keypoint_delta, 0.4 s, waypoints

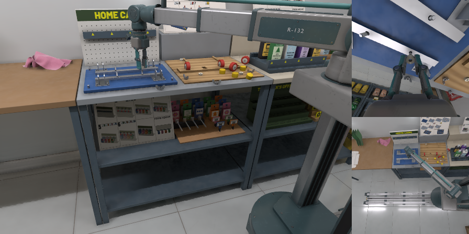R -159 325 1087, 0 100 0, 69 0 72, 20. Base. Camera 1202, 1 49 87, 100 -1 0

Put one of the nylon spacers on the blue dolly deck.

R502507500513500514486500486
